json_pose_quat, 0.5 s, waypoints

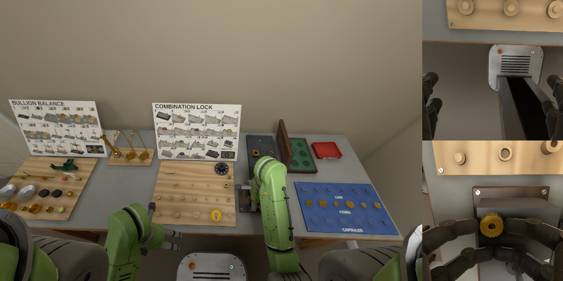R 356 -170 70, 0 0 -100, 100 1 0, 26, tips 19 -22 131, 18 20 131, -18 8 131, -18 -6 131. L 188 187 121, 0 0 -100, 0 -100 0, 126, tips 18 74 147, 18 -74 147, -18 -74 147, -18 74 147. Base. Camera 105 2 797, 61 1 -79, 2 -100 0
{"right": {"position": [0.356, -0.170, 0.070], "rotation": [0.000, -0.703, -0.711, 0.001], "gripper": 0.026, "thumb": [0.019, -0.022, 0.131], "index": [0.018, 0.020, 0.131], "middle": [-0.018, 0.008, 0.131], "ring": [-0.018, -0.006, 0.131]}, "left": {"position": [0.188, 0.187, 0.121], "rotation": [0.000, -1.000, 0.000, 0.001], "gripper": 0.126, "thumb": [0.018, 0.074, 0.147], "index": [0.018, -0.074, 0.147], "middle": [-0.018, -0.074, 0.147], "ring": [-0.018, 0.074, 0.147]}, "base": [0.000, 0.000, 0.000]}

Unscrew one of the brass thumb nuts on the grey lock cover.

{"right": {"position": [0.363, -0.168, 0.070], "rotation": [0.000, -0.533, -0.846, 0.001], "gripper": 0.005, "thumb": [0.019, -0.012, 0.128], "index": [0.018, 0.010, 0.127], "middle": [-0.018, -0.001, 0.125], "ring": [-0.018, 0.002, 0.125]}}
